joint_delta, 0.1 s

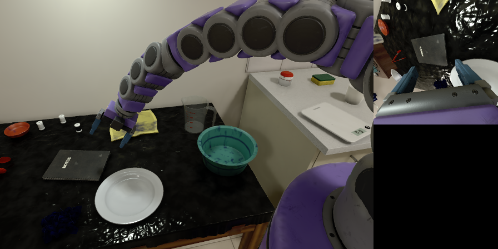R joints 28 28 -32 9 41 11 -150, 653 315 145, 21 49 -84, -34 -77 -54, 94. Torso joints 162. Camera 8 316 650, 73 -32 -60, -39 -92 3

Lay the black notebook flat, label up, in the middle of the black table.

done
